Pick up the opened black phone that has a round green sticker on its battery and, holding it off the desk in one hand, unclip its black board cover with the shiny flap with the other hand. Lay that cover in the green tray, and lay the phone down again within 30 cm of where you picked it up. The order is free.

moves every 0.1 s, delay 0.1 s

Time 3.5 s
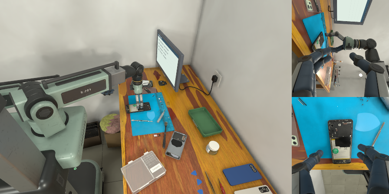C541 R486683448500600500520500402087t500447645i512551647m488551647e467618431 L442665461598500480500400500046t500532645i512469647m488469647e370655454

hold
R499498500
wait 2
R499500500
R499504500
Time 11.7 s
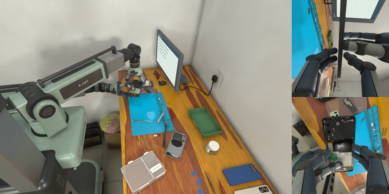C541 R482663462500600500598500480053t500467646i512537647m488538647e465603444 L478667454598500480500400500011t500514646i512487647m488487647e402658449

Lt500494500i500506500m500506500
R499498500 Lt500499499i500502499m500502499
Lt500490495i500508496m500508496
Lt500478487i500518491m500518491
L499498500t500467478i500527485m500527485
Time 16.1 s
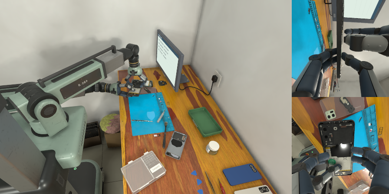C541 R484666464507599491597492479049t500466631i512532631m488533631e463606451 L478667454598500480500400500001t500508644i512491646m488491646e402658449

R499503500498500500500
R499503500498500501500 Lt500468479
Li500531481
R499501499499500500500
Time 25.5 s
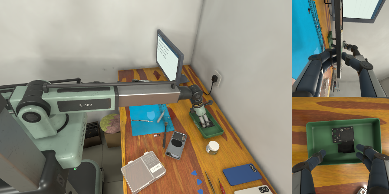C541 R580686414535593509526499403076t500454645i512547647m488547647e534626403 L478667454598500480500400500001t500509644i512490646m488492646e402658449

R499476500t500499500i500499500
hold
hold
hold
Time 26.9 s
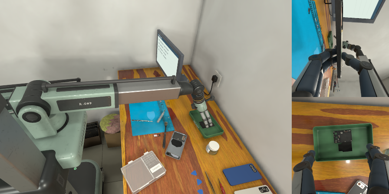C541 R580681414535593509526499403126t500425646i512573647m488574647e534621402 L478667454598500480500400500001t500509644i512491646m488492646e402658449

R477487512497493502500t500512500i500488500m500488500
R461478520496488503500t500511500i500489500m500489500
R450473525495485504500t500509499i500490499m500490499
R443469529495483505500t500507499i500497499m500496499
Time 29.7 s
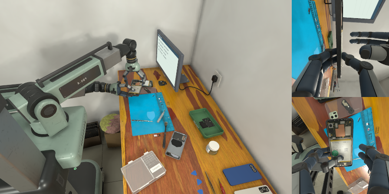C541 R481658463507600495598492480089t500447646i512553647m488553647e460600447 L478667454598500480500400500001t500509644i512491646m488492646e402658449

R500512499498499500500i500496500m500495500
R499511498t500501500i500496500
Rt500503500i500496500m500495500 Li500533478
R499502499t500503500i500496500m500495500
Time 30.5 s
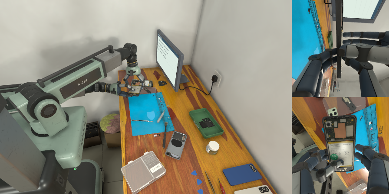C541 R481663462507600493598492481072t500453646i512543647m488542647e461603447 L478667454598500480500400500001t500509644i512491646m488492646e402658449

Rt500498500i500495500m500495500
Ri500495500m500495500
Ri500495500m500495500
Ri500495500m500500499
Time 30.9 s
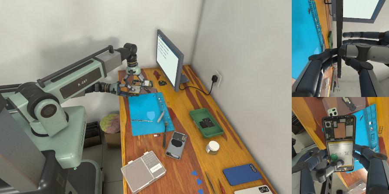C541 R481663462507599493598492481069t500451646i512538647m488538647e461603447 L478667454598500480500400500001t500509645i512491646m488492646e402658449

Ri500495500m500501500 Lt500470481i500532479
Rt500506500i500497500m500496500
Rt500520498i500487497m500486498 Lm500530481
Rt500534493i500476494m500475494
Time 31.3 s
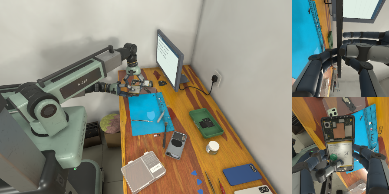C541 R481663462507599493598491481061t500458645i512536647m488537647e461603447 L478667454598500480500400500001t500509644i512491646m488492646e402658449

Rt500538488i500469491m500468491
Ri500470491
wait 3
Lt500484492i500518491m500516492
L500498500t500499500i500501500m500501500
Lt500502500i500498500m500498500
Lt500504500i500497500m500496500
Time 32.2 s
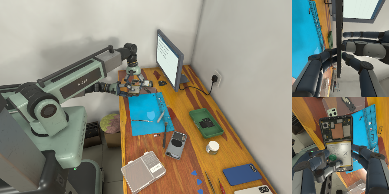C541 R481663462507599493598491481054t500463645i512534646m488535646e461603447 L478667454598500480500400500006t500511645i512488646m488489647e401658449

Lt500511500i500491499m500489499
Lt500524500i500476499m500475499
Lt500530501i500469500m500470500
Lt500522500i500477500m500478500
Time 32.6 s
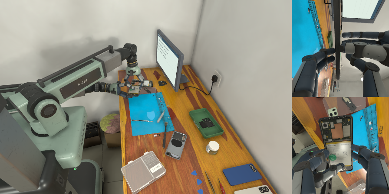C541 R481663462507600493598492481054t500463645i512534646m488535647e461603447 L478667454598500480500400500057t500537646i512463646m488464647e402658449

Li500489500
hold
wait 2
L498499500
L497499500
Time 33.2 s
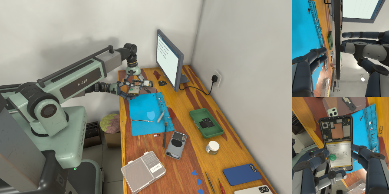C541 R481663462507600493598492481054t500463645i512534646m488535647e461603447 L478667454598500480500400500070t500544645i512458646m488457646e402658449

L492499501
L485499503
L474499506
L463498508
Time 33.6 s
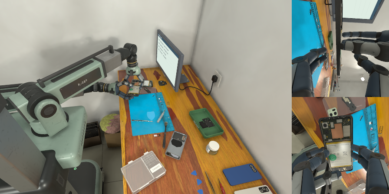C541 R481663462507600493598492481054t500463645i512534646m488535647e461603447 L473667455598500480500400500070t500544645i512458646m488457646e397658450

R499500499500503500500 L455497510
R500503497500507500500 L452495509
R501507494501514500500 L453490509
R502511490502521500500 L455484509
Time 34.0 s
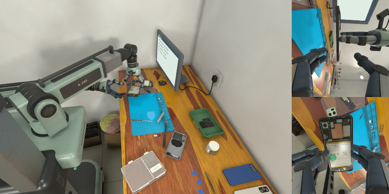C541 R482665461507600493596492473054t500463645i512534646m488535647e461605447 L457666458598500480500400500070t500544645i512458646m488457646e383656452

R502514488502526500500 L456478509
R502515487502528500500 L457475509
R502516487502528500500 L462476508
R502515487502528499500 L469480507
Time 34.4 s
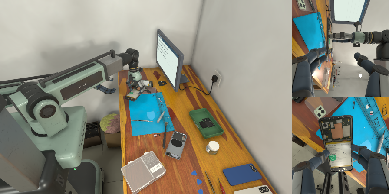C541 R483671457504600494581493442054t500463645i512534646m488535647e463609442 L441658461598500480500400500070t500544645i512458646m488457646e369649453

R502515487502528499500 L479486504
R502515486502529500500 L489492502
R502516486502529500500
R502516487502528500500
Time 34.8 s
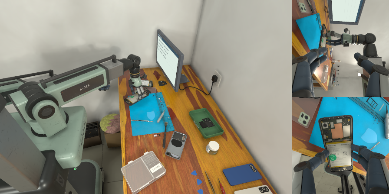C541 R484677452502600495555495417054t500463645i512534646m488535647e464614437 L436655462598500480500400500070t500544645i512458646m488457646e365646454

R503515488501527500500
R502515488501526500500
R502514490501523500500
R501513492501517500500
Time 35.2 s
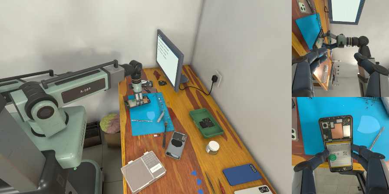C541 R485683448501600496525496403054t500463645i512534646m488535647e466619433 L436655462598500480500400500070t500544645i512458646m488457646e365646454

R500513494501511500500
R500512497501506500500
R499512499500503500500
R499511500
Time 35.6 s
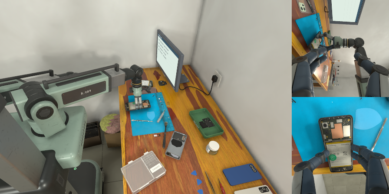C541 R485689446500600497515497401054t500463645i512534646m488535647e466623431 L436655462598500480500400500070t500544645i512458646m488457646e365646454

R499510500
R499507500
R499504500
R500501500
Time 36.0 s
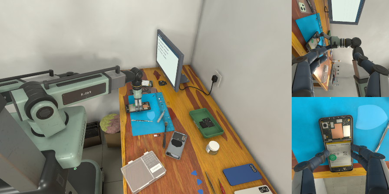C541 R485692446500600497515497401054t500463645i512534646m488535647e466626432 L436655462598500480500400500070t500544645i512458646m488457646e365646454

hold
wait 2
Rt500529492i500475493m500474493
R499499500t500511499i500493499m500492499
Rt500488502i500514501m500513501
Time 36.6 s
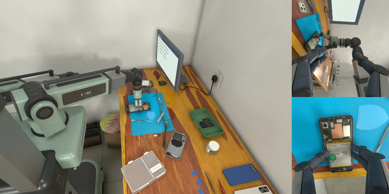C541 R485692446500600497515497401054t500463645i512534647m488535647e467626432 L436655462598500480500400500070t500544645i512458646m488457646e365646454

Rt500480501i500522500m500521500
Rt500476500i500523500m500522500
Rt500483498i500512499m500512499
Rt500495499
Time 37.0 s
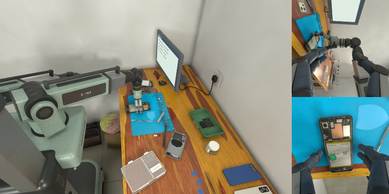C541 R485693446500600497515497401097t500441646i512555647m488555647e467626432 L436655462598500480500400500070t500544645i512458646m488457646e365646454

Rt500501500
hold
Rt500502500
hold
R499498500
R499496500
R500494500
R500489500
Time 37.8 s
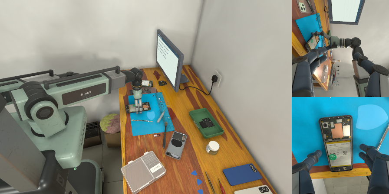C541 R485692446500600497515497401096t500443645i512556647m488556647e466626432 L436655462598500480500400500070t500544645i512458646m488457646e365646454

R499481500
R499469500
R499456500
R499447500
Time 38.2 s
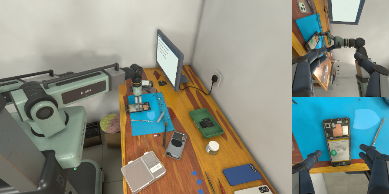C541 R485682446500600497515497401096t500443645i512556647m488556647e466618431 L436655462598500480500400500070t500544645i512458646m488457646e365646454

R499443500
R499448500
R499458500
R499472500
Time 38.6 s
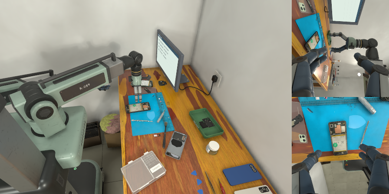C541 R485663446500600497515497401096t500443645i512556647m488556647e466603431 L436655462598500480500400500070t500544645i512458646m488457646e365646454

R499485500
hold
hold
hold
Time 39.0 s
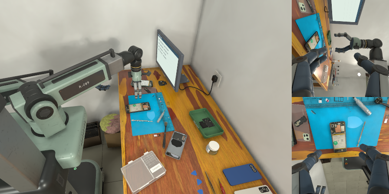C541 R485660446500600497515497401096t500443645i512556647m488556647e466600431 L436655462598500480500400500070t500544645i512458646m488457646e365646454

hold
hold
R500500500
hold
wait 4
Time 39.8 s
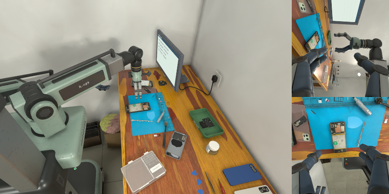C541 R485660446500600497515497401096t500443645i512556647m488556647e466600431 L436655462598500480500400500070t500544645i512458646m488457646e365646454

hold
hold
hold
hold
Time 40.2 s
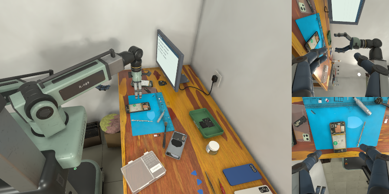C541 R485660446500600497515497401096t500443645i512556647m488556647e466600431 L436655462598500480500400500070t500544645i512458646m488457646e365646454

done
